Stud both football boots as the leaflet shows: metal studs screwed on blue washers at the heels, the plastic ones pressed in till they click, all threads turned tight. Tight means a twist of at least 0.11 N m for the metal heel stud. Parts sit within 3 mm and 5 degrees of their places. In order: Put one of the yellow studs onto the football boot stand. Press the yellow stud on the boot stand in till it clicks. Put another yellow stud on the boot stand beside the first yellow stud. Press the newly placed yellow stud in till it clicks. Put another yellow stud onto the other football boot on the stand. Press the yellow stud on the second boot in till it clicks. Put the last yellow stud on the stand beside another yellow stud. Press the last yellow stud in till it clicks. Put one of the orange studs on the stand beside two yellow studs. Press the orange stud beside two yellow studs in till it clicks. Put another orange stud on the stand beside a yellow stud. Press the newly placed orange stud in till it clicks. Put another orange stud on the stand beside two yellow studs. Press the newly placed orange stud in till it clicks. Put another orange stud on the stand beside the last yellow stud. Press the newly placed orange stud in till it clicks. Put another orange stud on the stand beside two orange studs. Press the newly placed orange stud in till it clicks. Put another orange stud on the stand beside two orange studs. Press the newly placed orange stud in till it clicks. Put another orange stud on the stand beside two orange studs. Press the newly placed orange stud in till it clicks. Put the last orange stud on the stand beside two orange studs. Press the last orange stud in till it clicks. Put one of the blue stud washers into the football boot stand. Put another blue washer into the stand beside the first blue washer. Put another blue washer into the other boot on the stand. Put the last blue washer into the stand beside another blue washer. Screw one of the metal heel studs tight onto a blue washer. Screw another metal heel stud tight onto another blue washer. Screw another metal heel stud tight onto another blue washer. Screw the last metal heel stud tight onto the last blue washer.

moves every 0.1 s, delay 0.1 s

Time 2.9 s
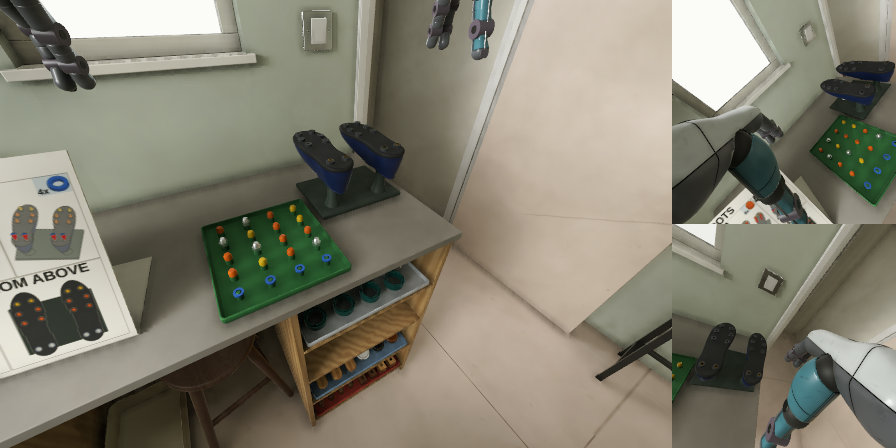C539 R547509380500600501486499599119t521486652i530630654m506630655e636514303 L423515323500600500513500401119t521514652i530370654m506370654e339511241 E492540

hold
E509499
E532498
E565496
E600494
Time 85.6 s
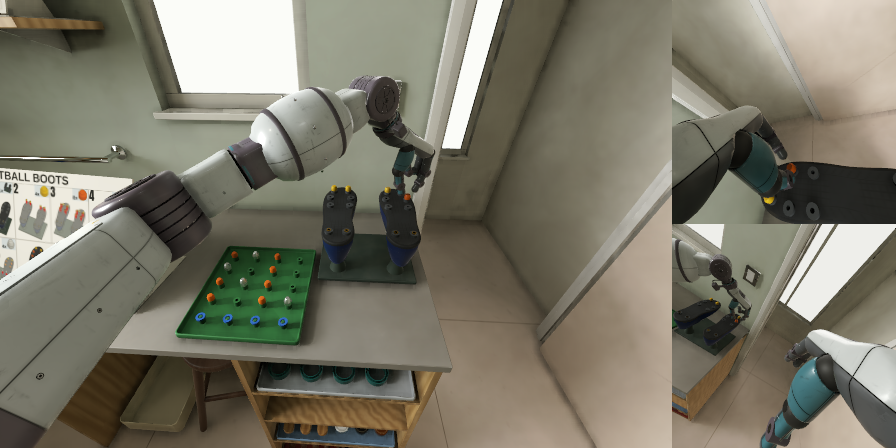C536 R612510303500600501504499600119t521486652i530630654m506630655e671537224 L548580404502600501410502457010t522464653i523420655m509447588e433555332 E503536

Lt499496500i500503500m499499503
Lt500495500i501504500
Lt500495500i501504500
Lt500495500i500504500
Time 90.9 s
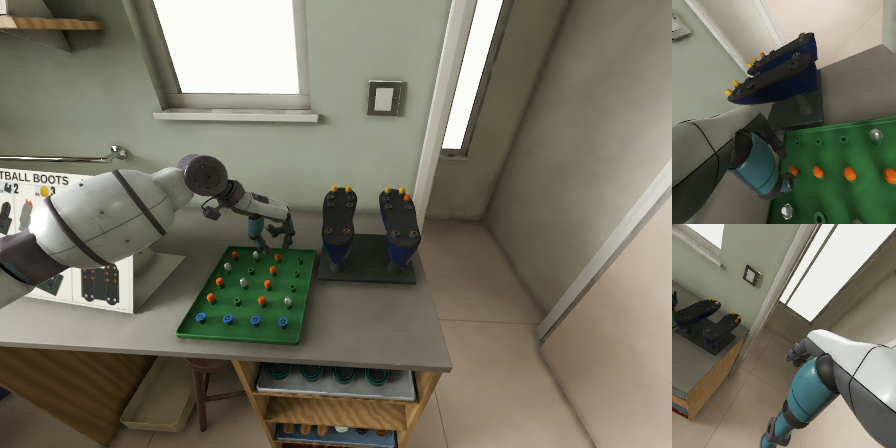C536 R612510303500600501504499600119t521486652i530630654m506630655e671537224 L461612382502600501410502457015t522467653i523418655m508446593e360573291 E503536

hold
L499507500t500499500i500501500
L499514501t500493499i501507499m500500499
L500517501t500499500i500501500m500499500
L500514501t500496499i500504499
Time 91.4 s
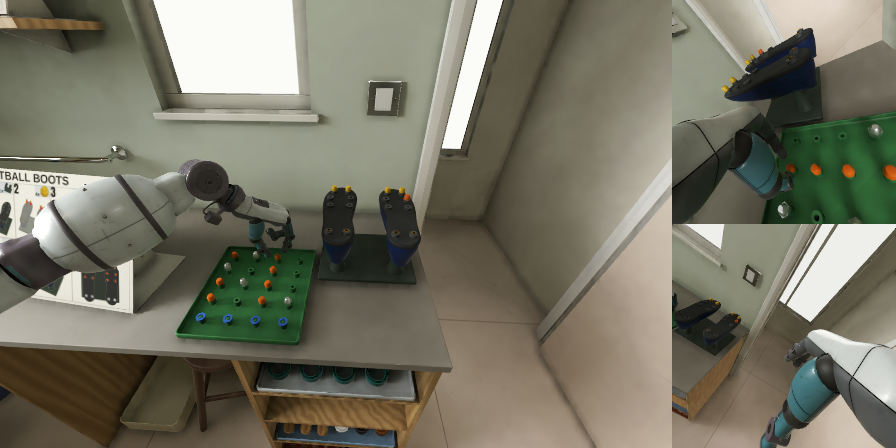C536 R612510303500600501504499600119t521486652i530630654m506630655e671537224 L460615382502600501410502457010t522463653i523422654m508446592e360574290 E503536

L500510500t500501501i500498501m500500501
L500507499
hold
L500501500
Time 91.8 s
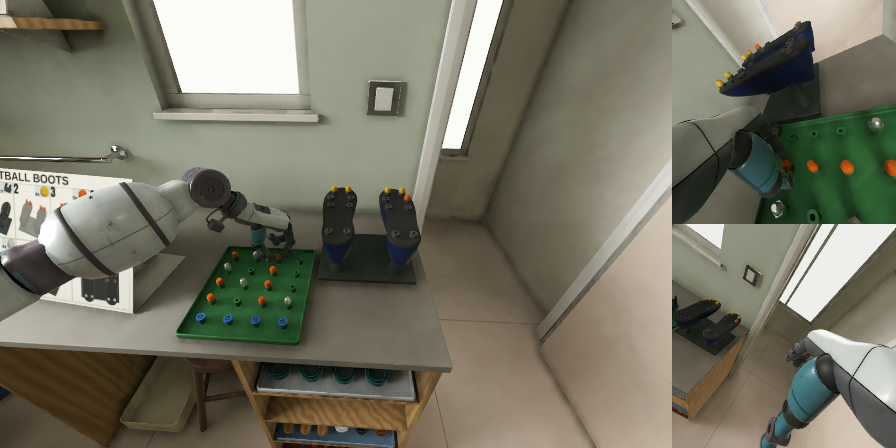C536 R612510303500600501504499600119t521486652i530630654m506630655e671537224 L460619382502600501410502457011t522464653i523420655m508446593e360576290 E503536

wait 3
Lt500495500i500505500
Lt500494500i501507500
Lt500494500i501507500
Lt500494500i501507500
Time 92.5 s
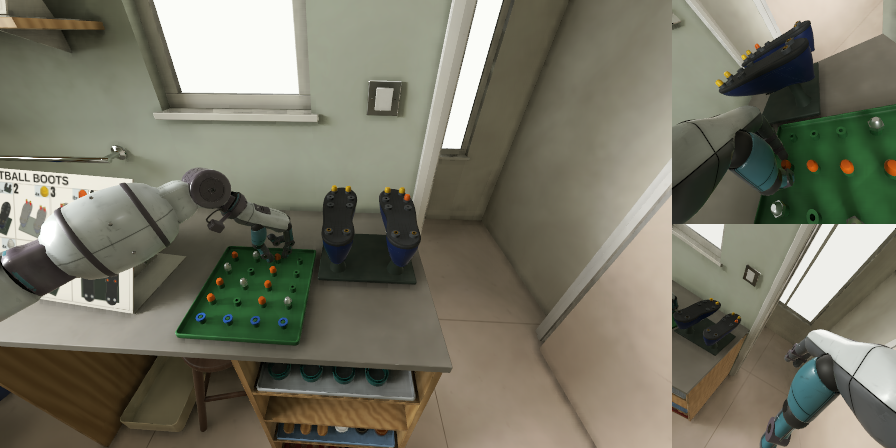C536 R612510303500600501504499600119t521486652i530630654m506630655e671537224 L460619382502600501410502457006t522460654i524424655m508446593e360576290 E503536

Lt500496499i500505499
Lt500490497i501510496m500500497
Lt501484494i502516493m500501496
Lt502483494i503517494m500501496
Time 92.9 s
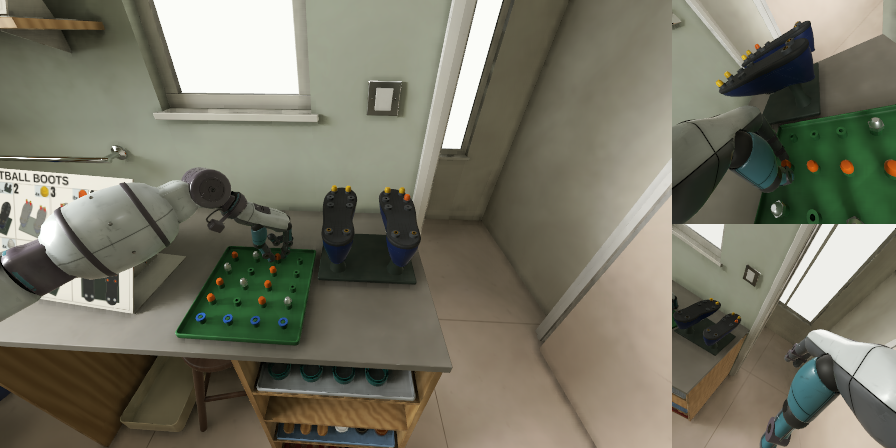C536 R612510303500600501504499600119t521486652i530630654m506630655e671537224 L460619382502600501410502457002t521459654i524427656m508446592e360576290 E503536

Lt503483494i503517494m500500496
Lt503483495m500500496
Lm500500496
Lm500500496
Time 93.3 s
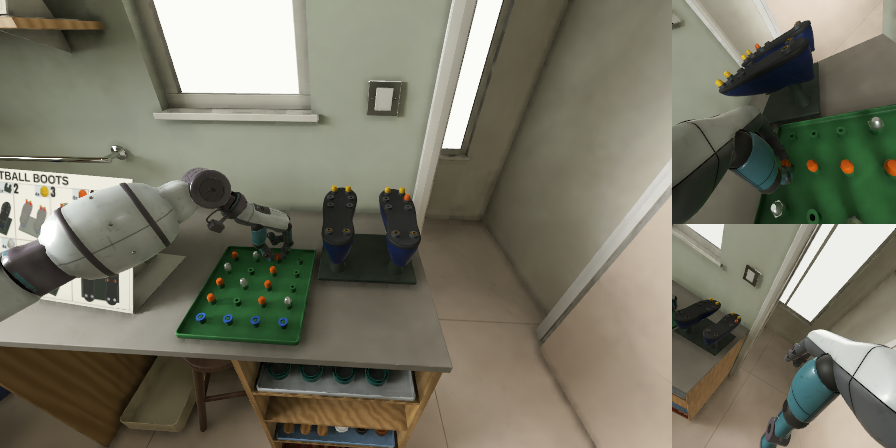C536 R612510303500600501504499600119t521486652i530630654m506630655e671537224 L460619382502600501410502457000t521457653i524427655m508446588e360576290 E503536

hold
Lm501500496
L500497500
L500494500m500499497e498493501
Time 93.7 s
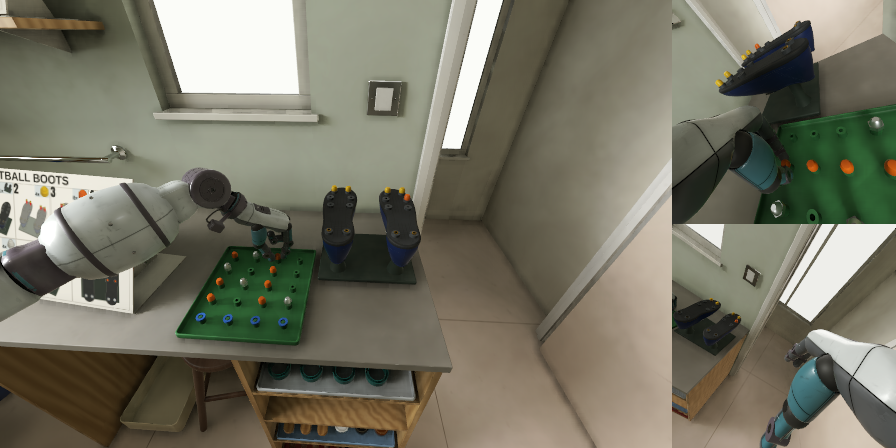C536 R612510303500600501504499600119t521486652i530630654m506630655e671537224 L460619382502600501410502457000t521457653i524427655m508446583e360576290 E503536

L500488500e499493502
L500483500e499493502
L503473501t504483495m500499499e501491505
L507462503e504486510
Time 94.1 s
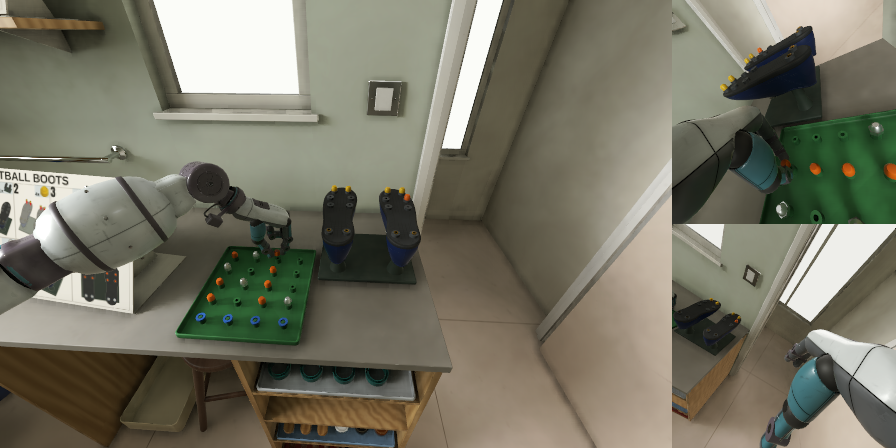C536 R612510303500600501504499600119t521486652i530630654m506630655e671537224 L460615382502600501410502457001t521457653i524427655m509445580e360574290 E503536

L513453504e508484515
L517448505e512482519
L520446506e515481521
L521445507e518479523
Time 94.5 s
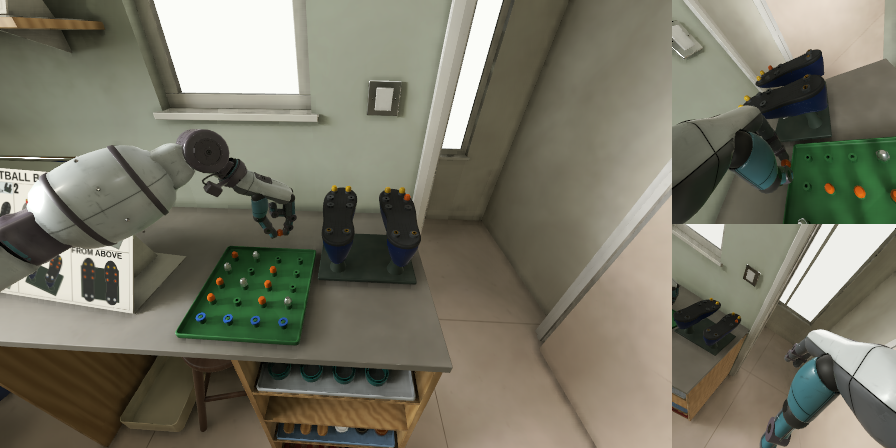C536 R612510303500600501504499600119t521486652i530630654m506630655e671537224 L465597384502600501410502457002t521457653i524427655m509444579e363567296 E503536

L527450508e522480525
L536459510e529482529
L546473513e535487530
L552488516e540493530
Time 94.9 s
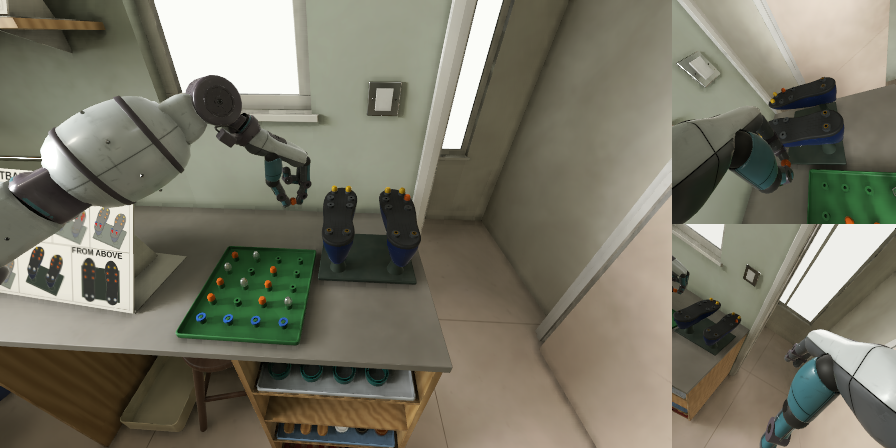C536 R612510303500600501504499600119t521486652i530630654m506630655e671537224 L476576387502600501410502457002t521457653i524427655m509444579e372559307 E503536

L556497516e542495528
L556501516
L556501516
L556502516
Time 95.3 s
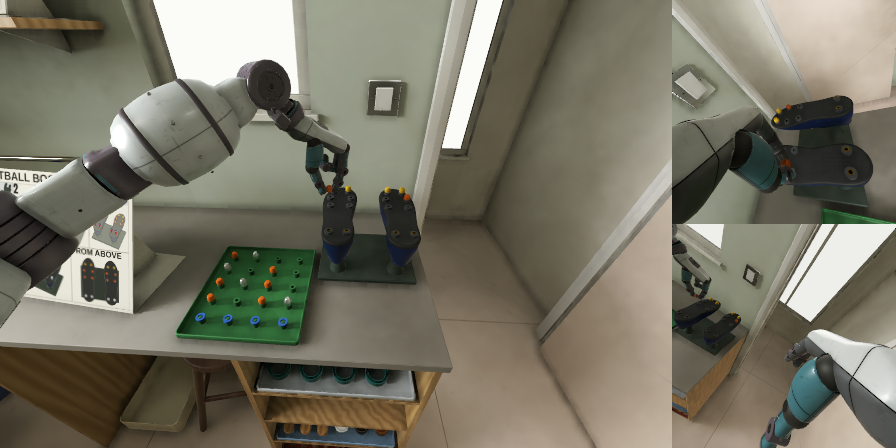C536 R612510303500600501504499600119t521486652i530630654m506630655e671537224 L498573394501600500410501457002t521457653i524427655m509444579e390556319 E503536

L557502517
L556503517e548494518
L549507515e542495514
L538511511
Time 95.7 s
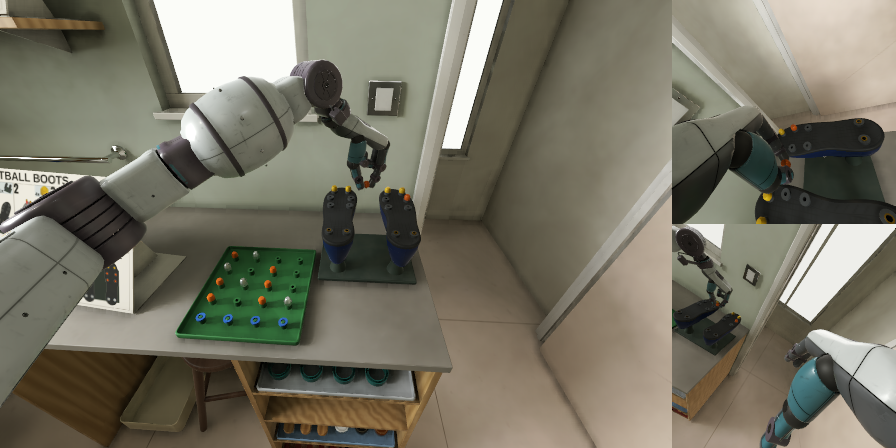C536 R612510303500600501504499600119t521486652i530630654m506630655e671537224 L522574400501600500410501457002t521457653i524427655m509444579e411555328 E503536

L525515507
L511518504
L502517502
L499513500
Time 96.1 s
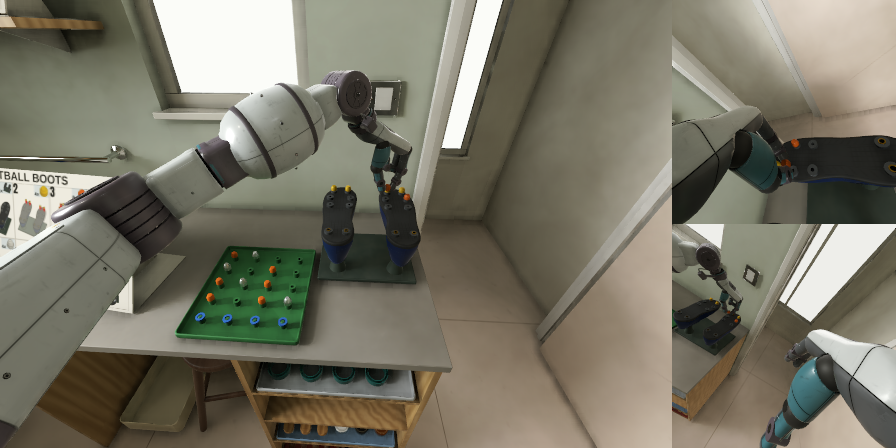C536 R612510303500600501504499600119t521486652i530630654m506630655e671537224 L534579404501600500410501457002t521457653i524427655m509444579e421556330 E503536

L500507500
hold
hold
hold
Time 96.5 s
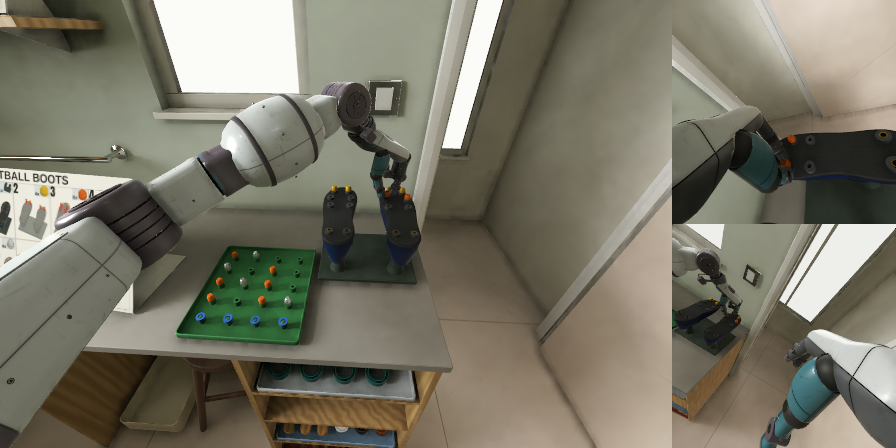C536 R612510303500600501504499600119t521486652i530630654m506630655e671537224 L534582404502600501410502457002t521457653i524427655m509444579e421558330 E503536

hold
hold
L499502501
L499503501
L499503501
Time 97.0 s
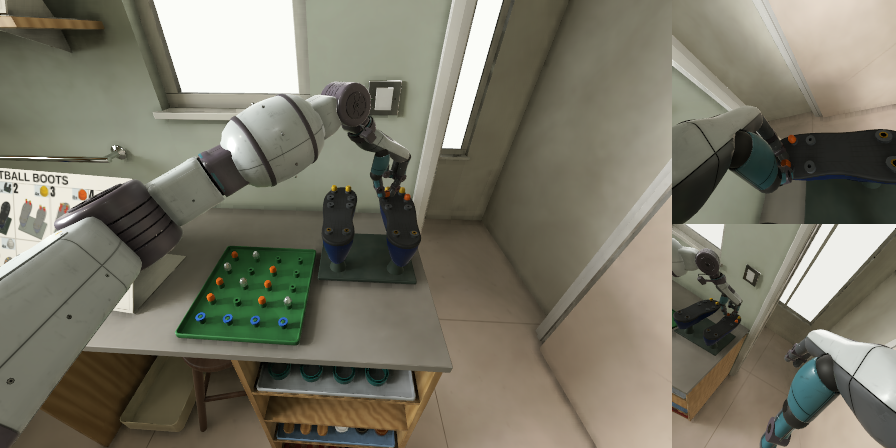C536 R612510303500600501504499600119t521486652i530630654m506630655e671537224 L534583404502600501410502457002t521457653i524427655m509444579e421558330 E503536

L500503500
L500504500
L500504500
L500503500
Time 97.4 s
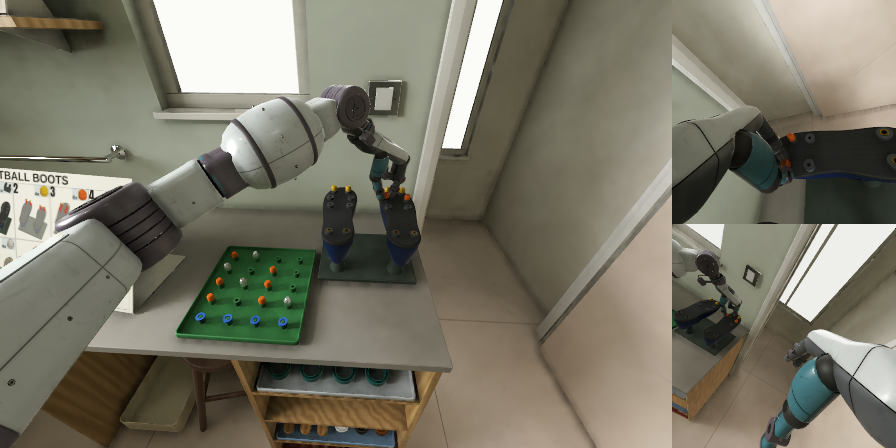C536 R612510303500600501504499600119t521486652i530630654m506630655e671537224 L533584404502600501410502457002t521457653i524427655m509444579e420559330 E503536

hold
Lt505483495
hold
Lt503487496i502513496
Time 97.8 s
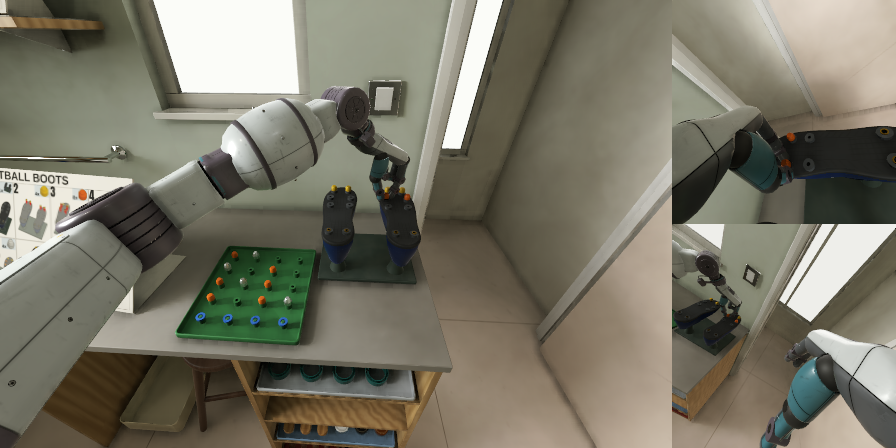C536 R612510303500600501504499600119t521486652i530630654m506630655e671537224 L533584404502600501410502457002t522457653i524427655m509444579e420559330 E503536

Lt500496499i500504499
Lt499500500i500499500
Lt499501500
Li500499500
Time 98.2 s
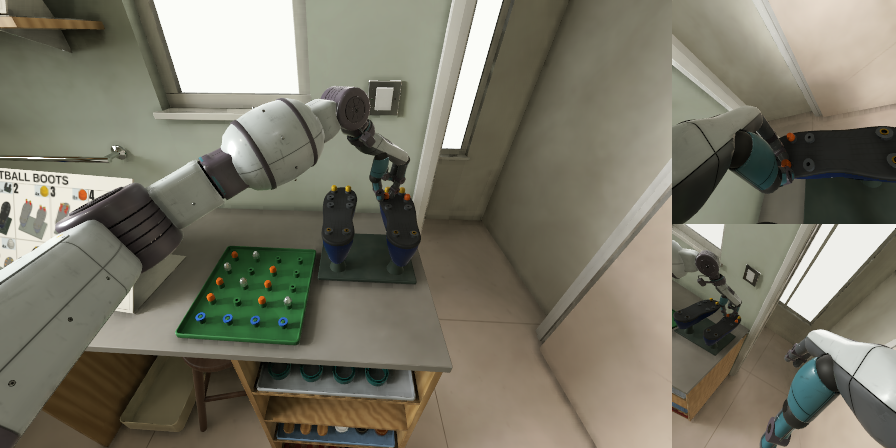C536 R612510303500600501504499600119t521486652i530630654m506630655e671537224 L533584404502600501410502457004t522459654i524426655m509444579e420559330 E503536

Lt500501500i500499500
Lt500502500i500497500
Lt500506500i499493500m500501503
Lt500505500i499492500m500502505
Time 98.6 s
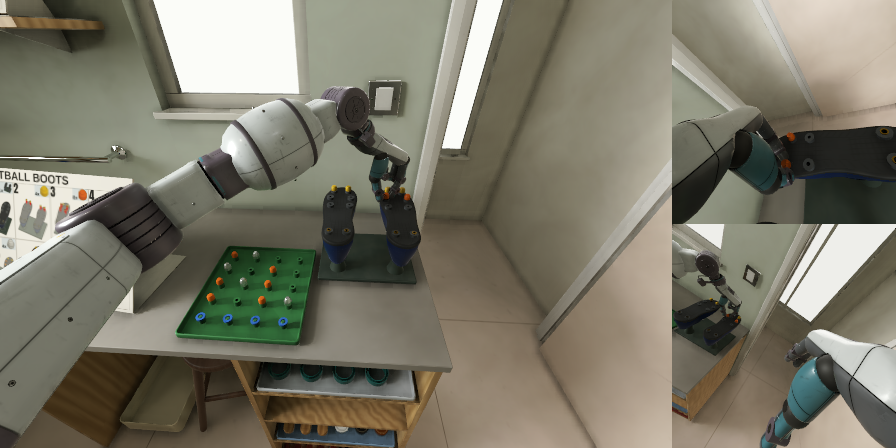C536 R612510303500600501504499600119t521486652i530630654m506630655e671537224 L533584404502600501410502457006t521461654i524425655m509444579e420559330 E503536

Lt500502500i499492500m500501509
L500501501i499494500m500499506
Lm500500504
L500499500m500500503
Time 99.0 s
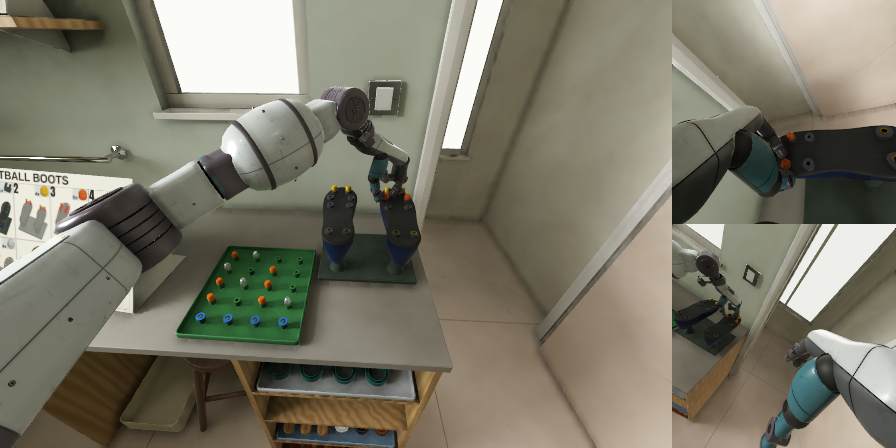C536 R612510303500600501504499600119t521486652i530630654m506630655e671537224 L533585404502600501410502457013t521464654i523417654m509445588e420559330 E503536

L500495500i499500501m500500503
L500491500i500502501m500500503
L501488500i500504500m500500503
L502488500
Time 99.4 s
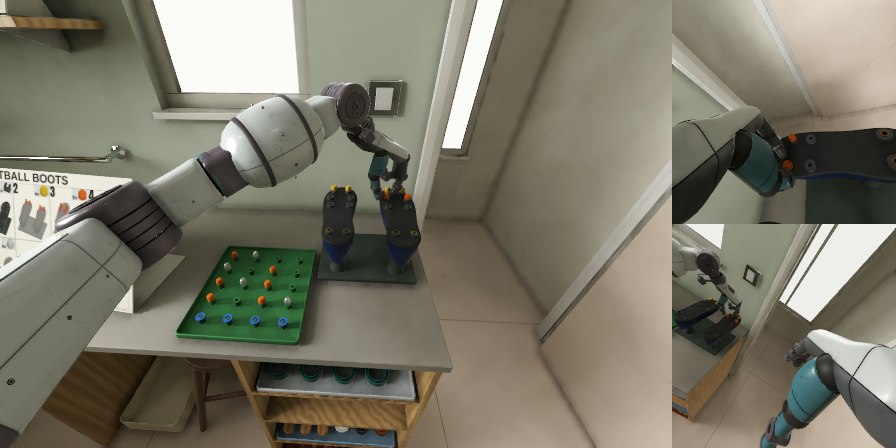C536 R612510303500600501504499600119t521486652i530630654m506630655e671537224 L533582404502600501410502457013t521464654i523417655m509446591e420558330 E503536

L501491500
Li500501500
L500500500
hold
Lt500497500i500502500
